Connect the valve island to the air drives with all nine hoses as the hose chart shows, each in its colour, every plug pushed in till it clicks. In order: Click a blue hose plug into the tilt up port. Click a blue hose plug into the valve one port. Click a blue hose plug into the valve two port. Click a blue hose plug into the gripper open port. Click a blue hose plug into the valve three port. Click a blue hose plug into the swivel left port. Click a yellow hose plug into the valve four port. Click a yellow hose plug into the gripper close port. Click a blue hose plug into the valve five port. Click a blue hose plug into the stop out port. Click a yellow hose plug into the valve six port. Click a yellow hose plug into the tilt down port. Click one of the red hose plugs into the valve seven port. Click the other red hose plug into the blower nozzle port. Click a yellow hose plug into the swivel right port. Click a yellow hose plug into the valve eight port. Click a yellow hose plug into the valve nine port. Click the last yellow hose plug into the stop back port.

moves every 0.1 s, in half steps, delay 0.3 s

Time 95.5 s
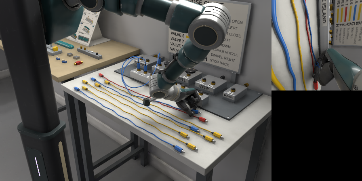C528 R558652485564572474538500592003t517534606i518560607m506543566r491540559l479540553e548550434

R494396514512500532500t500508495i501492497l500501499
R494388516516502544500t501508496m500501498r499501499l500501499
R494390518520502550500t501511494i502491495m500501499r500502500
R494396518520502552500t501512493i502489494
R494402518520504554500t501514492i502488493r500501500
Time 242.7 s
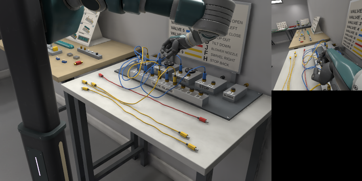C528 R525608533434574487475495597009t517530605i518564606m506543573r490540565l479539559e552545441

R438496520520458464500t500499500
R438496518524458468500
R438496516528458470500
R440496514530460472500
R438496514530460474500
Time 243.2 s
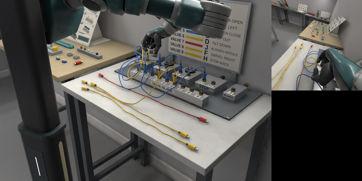C528 R511607539466592479441496581010t517529606i518564607m506543574r490540566l478539559e553550452

R438498512532458476500
R438498508534458480500
R438498506536458482500
R436500505538458486500
R434500505538458490500
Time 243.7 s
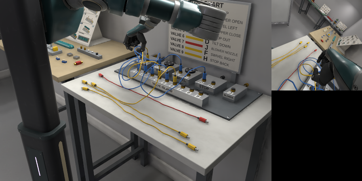C528 R495607545498600502412498548010t518529606i518565608m506543574r490540566l478539559e552554461

R434500503538458492500
R434502503538458494500
R432504503538458498500
R430508503538456502500e490522512
R428516503536454504500e488524516
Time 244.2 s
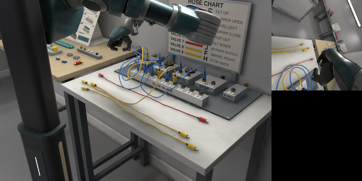C528 R479607548503593537400499510010t518529606i518565608m506543574r490540566l478539559e550560466

R430528505534454506500
R430544507530452508500
R434568507518448506500
R440590506506448502500
R452596508500460502500
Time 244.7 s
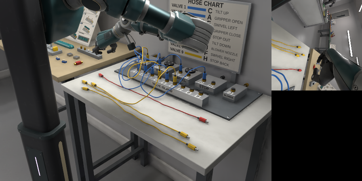C528 R460611550479576562405500469010t518529606i518565608m506543574r490540566l478539559e547567470

R466590506500476500500
R476572502
R482554500
R490528500500500500500
hold
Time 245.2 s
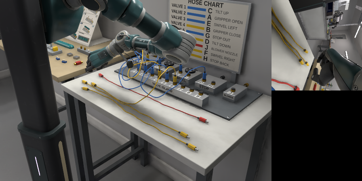C528 R447634552457572555421500438010t518529606i518565608m506543574r490540566l478539559e536581482

R498500500
hold
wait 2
R498514500500498500500
R498530500500496498500
R498538500500496498500
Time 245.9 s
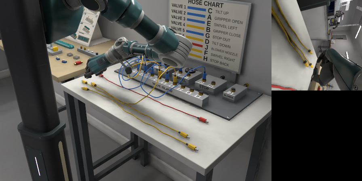C528 R445639552457572555421500438010t518529606i518565608m506543574r490540566l478539559e533585483

R498538500500496500500
R498532498
R498522498
R502510502
R506502506
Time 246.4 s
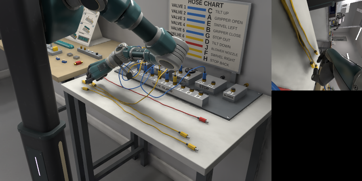C528 R445647553456572553423500436010t518529606i518565608m506543574r490540566l478539559e530587483

R508500510
R508500508
hold
hold
hold
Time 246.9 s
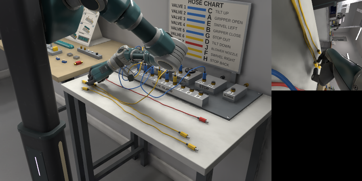C528 R447650554455572553423500436010t518529606i518565608m506543574r490540566l478539559e529588483

hold
R498500500
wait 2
R498500498
R498502498
R498510498
R498516500
R498510500
Rt500502500i500497500
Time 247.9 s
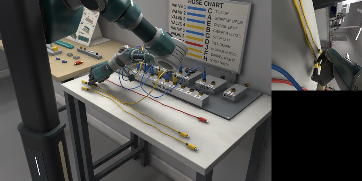C528 R448650554455572553423500436010t518529606i518565608m506543574r490540566l478539559e529588484

Rt500504501i500496501
R498504500i500495500
R498506500t500503500i501495500
R500508500t500502500i501495500
Ri501495500
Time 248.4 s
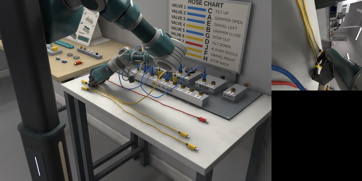C528 R448652554455572553423500436007t517531606i518563608m506543574r490540566l478539559e529589484

Rt500498500i500499500
Rt501505497i501493497m500500498r500500499l501500499
Rt502513493i503486493m500500497r500500497l501500497
R500506500t503518490i504482490m500500497
Rm500500497r500500497l501500497
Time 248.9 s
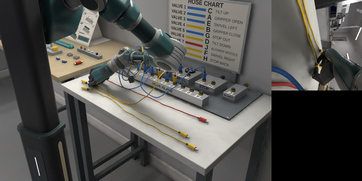C528 R447652554455572553423499436005t517533606i518561608m506543574r490540566l478539559e528589484

Rm500500497r500500497l501500497
Rm500500497
Rm500500497r500500497l500500498
Rt503517490m500500497r500500497l500500498
R500502500
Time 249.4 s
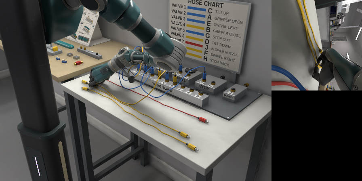C528 R447652554455572553423500436002t517535606i518559607m506543569r490540561l479539555e528589484

R500480500i504483490m500500497r500501498l500501498
R502450500500500498500
R508420500498500496500t501516490i503484491m500501498r500501498
R514400500492500492500t500512493i502489494m500501498l500501499
R520386504480500482500t500509495i502491496r499501498
R524384506470502472500t501511494i502489495m500501499l500501499
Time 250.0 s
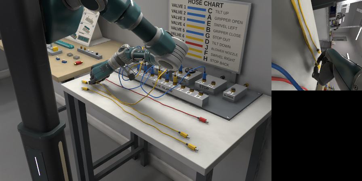C528 R448649554456572553423500436002t518535607i518558607m506543565r490541558l479540552e530587484

R528388510462506468500t501513492i503488493r499502499l500501500
R530398510458512468500t501515491i502486492
R532416512460524470500t501516490i500485490
R534436514462534474500t503517490i498484489
R538452516462538478500t504515491i500485490
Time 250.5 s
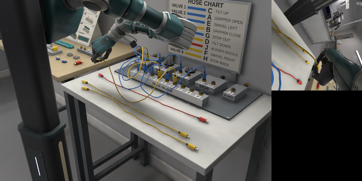C528 R455619555471588537422501437002t518535607i521558608m506545562r490542556l478541551e538570495

R542464520464540480500t503511494i500489493l500500499
R544474524464542484500t502508496i501492496
R544484524464542488500
R544490526464542490500
R544496526464544494500l501500501
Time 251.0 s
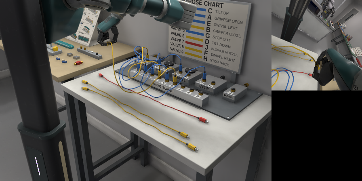C528 R466603558498600507407500462002t518534607i518558608m506545562r490543556l478542551e539557505

R544496526464544496500
R546498526464544500500
R546498528466546502500
R548500526468546504500
R550500526470546508500
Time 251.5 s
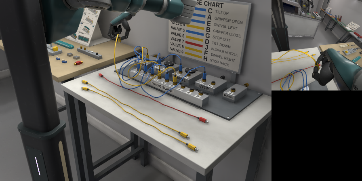C528 R479600564500596472400500501003t519534607i518558608m506545562r490543556l478542551e539553508

R552502524472548510500
R554502522474548512500
R556502520476548514500
R560504516478550516500
R562506512480550518500
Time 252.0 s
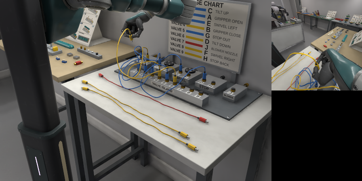C528 R493599570476583449410500543003t519534607i518558608m506545562r490543556l478542551e540554507

R564506507484550518500
R566508503488552516500
R568510497494554508500
R570512491500556502500
R572516489502558500500t500509495i502491495
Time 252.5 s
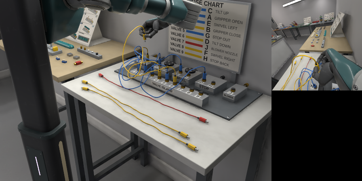C528 R509600574441566454438500579003t519534607i518558608m506545562r490543556l478542551e543557500

R574526489502558500500t500508495i502492495
R574544493502556500500t500510494i502491494
R572560495500554500500t500509495i501491495
R562570500500540500500t501511494i501490494
R550574502500524500500t501513493i502488493
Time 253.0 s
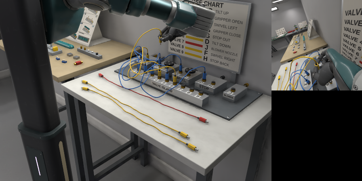C528 R528604574422562489486500599003t519534607i519558608m506545562r490543556l478542551e549558479

R532566504t502515492i503487492
R520548504t502517491i503485491
R508526500t502518490i501484489
Rt501516491i503486492
Rt500511494i502490495m500500499l500500499
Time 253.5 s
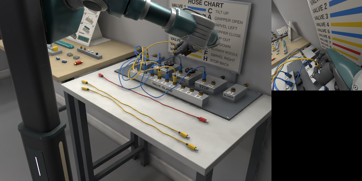C528 R545622575422561513517500599002t518534606i521557608m506545562r490543556l478542551e547565475

Rt500510495i502491496
hold
R494500500i501491495m500500501l500500501
R480504502502500496500
R464508504502500490500
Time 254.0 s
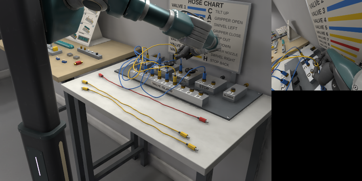C528 R546626575422562513517500599003t518534607i519558608m506545562r490543556l478542550e546567477

R454512504500500488500
R454516506500502488500
R466518504
R478518502
R488510500
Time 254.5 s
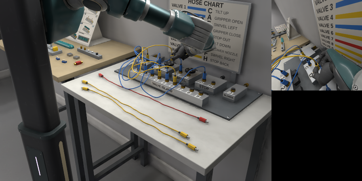C528 R542627576425565513517499599003t518534607i518558608m506545563r490543556l477542551e547567475

hold
hold
hold
hold
hold
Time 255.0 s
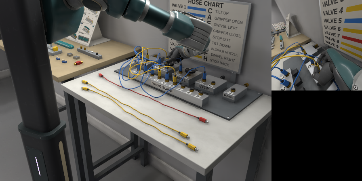C528 R536632577428568514517498598003t518534607i518558608m506545563r489543556l477542551e546568475

hold
R496500500
R494504500
R494506502
R496508502
R496508500
R496508498
R498510496t500512493i502489494
R498512496t501514492i503487493
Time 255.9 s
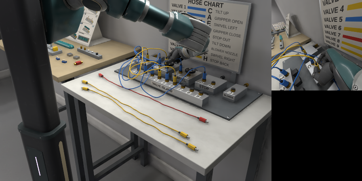C528 R535633578428568514517498598003t518534607i518558608m506545563r489543556l477542551e545569475

R498498500t501517491i503485491
R496496498t500517490
R496496498
Ri503485490
hold
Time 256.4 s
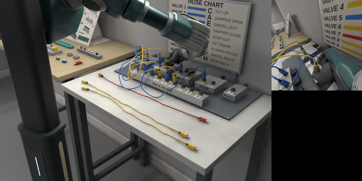C528 R535634577428568514517498598003t519534607i518557608m506545563r489543556l477542551e545569476

hold
R498498498504500498500t501515492i503487492m500500499l501500500
R498500496506500500500t501511495i502491495r500501499l501501499
R498504496504500500500t501510495r500500499
R496510498
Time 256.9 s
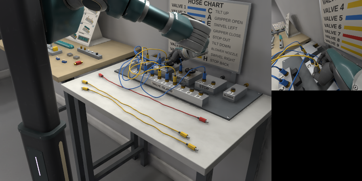C528 R535634577428568514517498598003t518534607i518557608m506545563r489543556l477542551e545569475

R496516496t501512494i502489494m500500501l500499501
R498518494t500514493i502488493r500500501
R498520492t500516492i502486492
R498518492t500517490i502485490
R496516494t501519489i502483489
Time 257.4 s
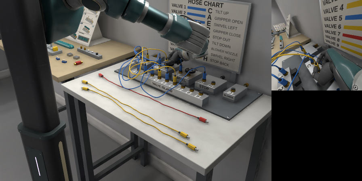C528 R535635577428568516518495598003t519534607i519557608m506545562r490543555l478542550e545570475

R494514496t501520488i502482488
hold
hold
R496510494
R498512492
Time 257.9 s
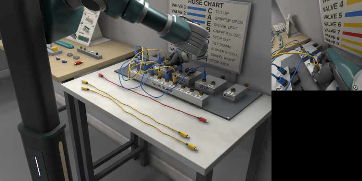C528 R536637577428568516518495598002t520534607i519558608m506545563r490543556l478542551e544572476

R496512494
R494514496
R492514496
R492514494
R492512490
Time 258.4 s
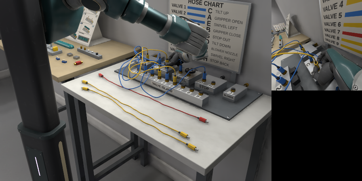C528 R536637577428568516518495598002t520535607i519558608m506545563r490543556l478542551e544572476

R494512488
R494512492
hold
R494510494
hold
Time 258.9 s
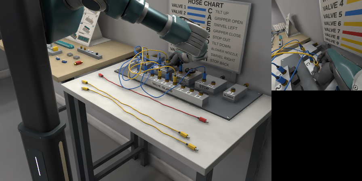C528 R536637577429568516518495598002t519535606i519558608m506545563r490543556l478542551e544572475

hold
R494514494
R494516492
R496518494
R496518494498498500500
hold
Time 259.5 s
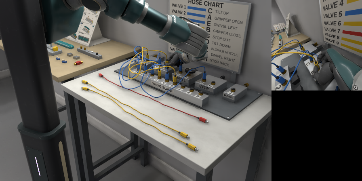C528 R536638577428568516518495598002t520535606i519558608m506545563r490543556l478542551e543572476

hold
hold
R494510494t500517490i503484489m500500501
R494504492t499508496i501493495m500499505r500500503l501500501
R494504492t498497500i499504499m500501507r500496506l501499505
Rt498493501i499508499m500499509r500497509l501498505
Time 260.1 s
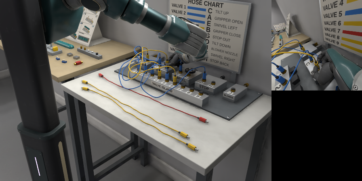C528 R536638577428568516517495598002t520535606i519558608m506545563r490543556l478542551e543572477

Rt497491502i498509500m500499509
Rt498491501i499507500m500498507r500500505
Ri500502500m500500505l500500502
Rt500497499i500499500r500500501
R502484498t500497499i500500501
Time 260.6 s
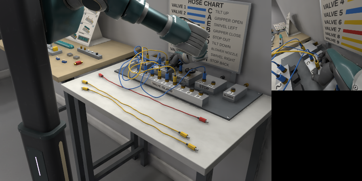C528 R535638576428568515517496598010t518529607i517565607m506544572r490540564l478540556e544572475

R512460498i500501500m499501501l500500502
R520432496500494494500i500501500m499500500
R520410494498482486500t500501500m500500498l501500501
R506400496498470478500t500503500
R482404500500460470500m500500498l501499500
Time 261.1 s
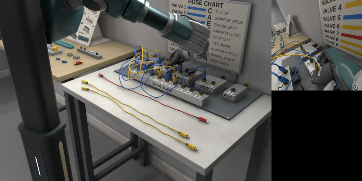C528 R537633576428568515516496599019t517522606i517568608m506544577r490540566l478540559e545570474

R458424500502454466500t500504500i500497500m500500499
R438448500504452466500t500501500i500498500
R424470501506452466500t501506498i501493497m500500498r500500498l500500499
R422480503510452466500t500502500i500498500m500500499r500500499l500500501
R424486501514452468500t501505498i501495498m500500499r500500499l500500499
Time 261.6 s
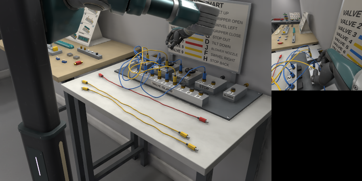C528 R536612575443582496487496599016t517525606i517568608m506544575r490540566l479539559e551555476

R424490501516452470500t500499501i500502502m500500501r500500501l500500501
R426494501520454472500t500501500i500498500r500501500
R428494501522454474500t500498501i499502501r500500501
R428496501524452476500t500499501
R428496501526452478500
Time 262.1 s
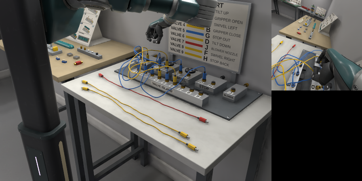C528 R517607575475596487445497583008t518530605i518563606m506544573r490540565l479539559e551550483

R428498501528452480500
R430498499528454482500
R430498499530454486500
R428500499532452490500
R428500499532452492500
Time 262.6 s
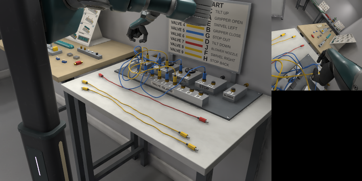C528 R498607577502600508412498547011t517529607i518565607m506544574r490540566l478539560e549551489

R428502499532452494500
R426508499532452498500
R424514497532452502500
R426526497532450504500
R430540499532450506500
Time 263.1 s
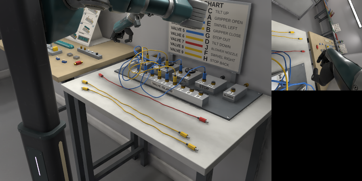C528 R479607578501593538400499504011t517529607i518565607m506544574r490540566l478539560e546555493

R436558501530450510500
R444574498530450512500
R454586498522456510500
R462592498512468506500
R470584500504482502500
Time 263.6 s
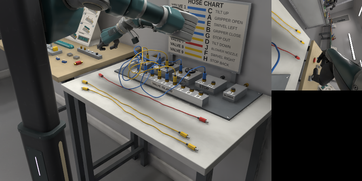C528 R460617579474578557409499459011t517529607i518565607m506544574r490540566l478539560e539567497

R478566500502492498500
R486542498500498498500
R492518498
hold
hold
